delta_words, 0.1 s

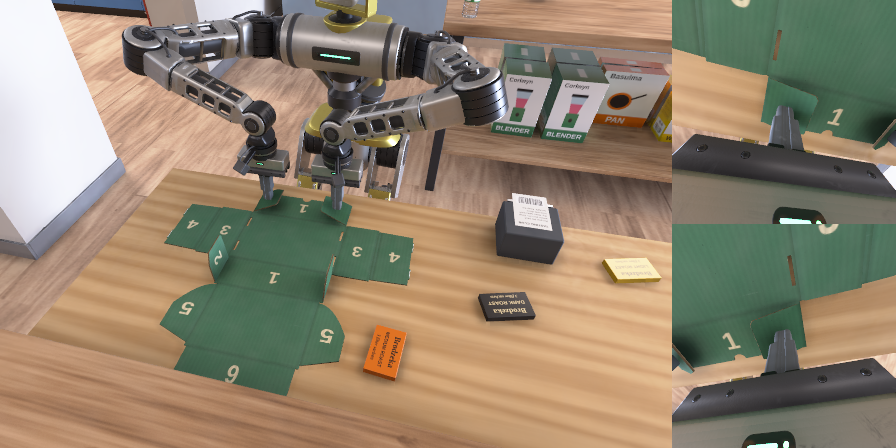R -168 675 830, -1 100 0, -98 -1 21, 0. L 4 675 793, 0 100 0, -98 0 21, 0. Base. Camera 711, 0 68 73, 100 0 0

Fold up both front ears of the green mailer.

R left 27 up 28 away 8 tipaway 0 L right 28 up 28 near 6 tipaway 0 open 1 B500500500
